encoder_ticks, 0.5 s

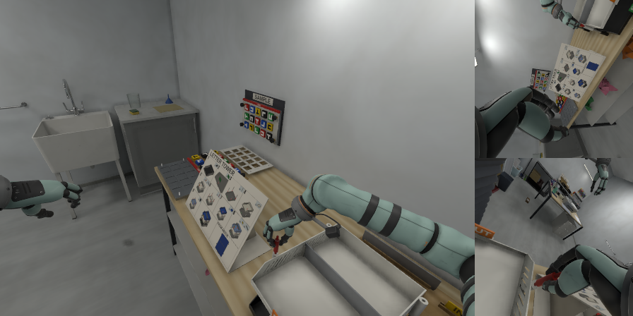R joints 15 72 -11 111 116 -76 -18, 403 -319 224, 6 0 -100, 45 89 3, 7, tips 10 27 105, 17 47 105, 3 47 106. L joints 69 59 -45 105 92 -66 -5, 550 130 397, 55 5 -84, -27 95 -12, 28, tips 12 -19 105, 18 -60 106, 3 -60 105. Torso joints 357. Base. Head -26 26. Camera 91 -41 697, 79 -39 -47, -44 -90 1
2214,2864,1922,3316,3371,1179,1846,7,10,27,105,17,47,105,3,47,106,2832,2721,1537,3241,3095,1298,1993,28,12,-19,105,18,-60,106,3,-60,105,357,0,0,2048,1750,2349

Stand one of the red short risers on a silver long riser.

2218,2862,1915,3311,3373,1176,1847,0,12,33,103,17,42,103,3,47,106,2832,2721,1537,3240,3095,1298,1993,28,13,-20,105,17,-60,105,3,-60,105,357,0,0,2048,1750,2349
